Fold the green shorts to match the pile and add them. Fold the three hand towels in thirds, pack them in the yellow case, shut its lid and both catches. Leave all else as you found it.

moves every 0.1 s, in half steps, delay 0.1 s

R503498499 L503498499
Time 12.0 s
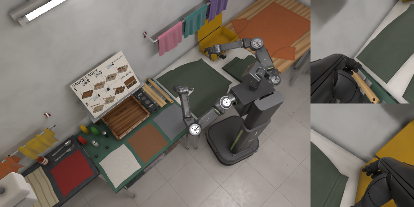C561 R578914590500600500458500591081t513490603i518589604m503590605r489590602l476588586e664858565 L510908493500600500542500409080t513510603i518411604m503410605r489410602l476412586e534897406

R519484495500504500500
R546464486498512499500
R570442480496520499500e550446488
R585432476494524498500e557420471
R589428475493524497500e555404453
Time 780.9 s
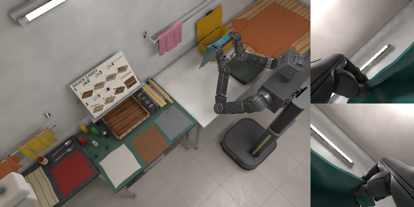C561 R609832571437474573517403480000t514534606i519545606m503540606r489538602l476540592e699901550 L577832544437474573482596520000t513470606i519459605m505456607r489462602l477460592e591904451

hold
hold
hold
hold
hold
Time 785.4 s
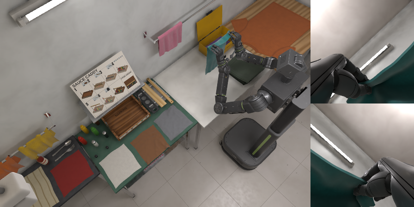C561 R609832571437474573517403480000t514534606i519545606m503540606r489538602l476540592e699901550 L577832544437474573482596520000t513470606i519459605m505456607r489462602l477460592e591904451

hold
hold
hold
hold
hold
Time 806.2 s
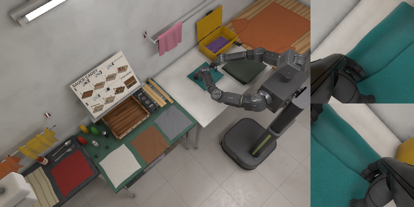C561 R593947575514598483437522574040t512513604i518565606m504565606r489566602l477567592e674876555 L558947551514597482563478426039t513487604i518435605m503435605r489435602l477432592e584888468

R510462491508500507500 L511464489510500508500
R511464487510500508500 L511464487510500508500
R520458478512500509500 L521458474510500508500e475504454
R530452467513500511500 L535452460513500510500e469506436
R539448457513500511500 L545448447513500510500
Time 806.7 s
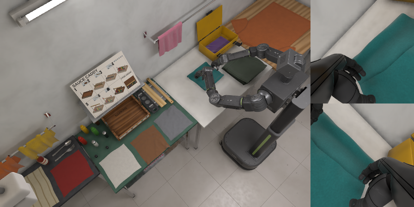C561 R596939572508599491436512576040t512513604i518565606m504565606r489566602l477567592e682873561 L561939547507599490564488425039t513487604i518435605m503435605r489435602l477432592e580889458

R541446452513500511500 L550446445515500510500
R541446452515500512500 L551448443515500512500
R539448451515500512500 L548448444515500512500
R541448452515500512500e531480519 L548448444515500512500
R537450455513500511500e523470518 L547450446513500510500
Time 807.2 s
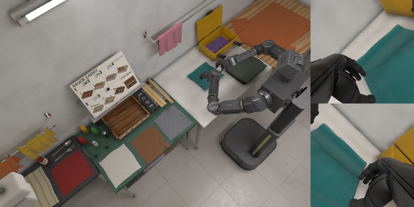C561 R604928563498600502435498576040t512513604i518565606m504565606r489566602l477567592e691870567 L571928536498600501565502424039t513487604i518435605m503435605r489435602l477432592e576891443

R529464466 L535464460
L520480478503500503500
R507494494
hold
hold
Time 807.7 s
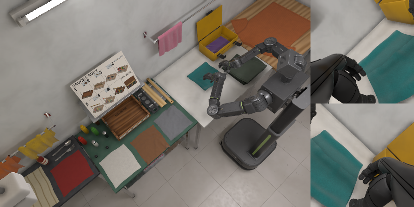C561 R607924559495600505436493576040t512513604i518565606m504565606r489566602l477567592e693867569 L575924531495600505565507424039t513487604i518435605m503435605r489435602l477432592e575891438

hold
Le488484502
R503498499502500501500 L503498499e473456504
L502498501e461432511
Le459420512
